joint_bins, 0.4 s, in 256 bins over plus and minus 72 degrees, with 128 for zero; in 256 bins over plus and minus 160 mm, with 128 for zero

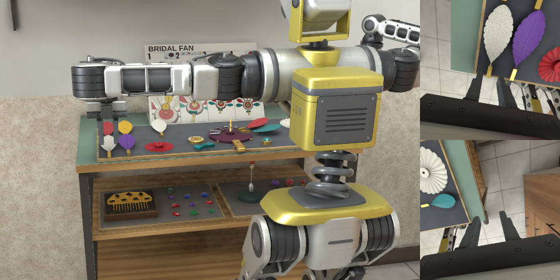R joints 103 71 -93 104 96 -98 34, 413 -355 163, 0 0 -100, 0 -100 0, 38. L joints 99 89 -105 100 -91 83 8, 360 486 62, 0 0 -100, -5 -100 0, 28. Torso joints 372. Base. Camera -1064 510 561, 92 -21 -34, -22 -98 1

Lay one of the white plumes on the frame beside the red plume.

128 128 128 128 128 128 128 88 128 128 128 128 128 127 128 65 128 128 128 128
